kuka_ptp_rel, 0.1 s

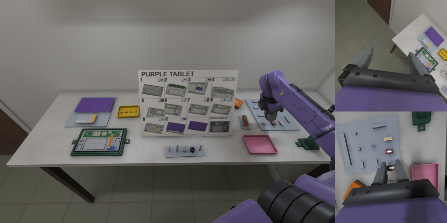R joints 146 106 41 94 7 128 56, 350 -676 75, -15 -38 -91, -93 37 0, 25. L joints 153 87 66 121 45 116 5, 461 410 353, 62 16 -77, 24 -97 0, 94. Torso joints 683. Base. Head -26 46. Camera 123 -36 600, 63 -30 -72, -43 -90 0

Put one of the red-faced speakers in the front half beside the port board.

R: PTP_REL {A1 -2.12, A2 0.67, A3 3.86, A4 3.91, A5 -1.25, A6 2.83, A7 -4.12}
R: GRIP(21.2)
L: PTP_REL {A1 0.00, A2 -0.06, A3 0.00, A4 -0.01, A5 0.02, A6 0.00, A7 0.04}
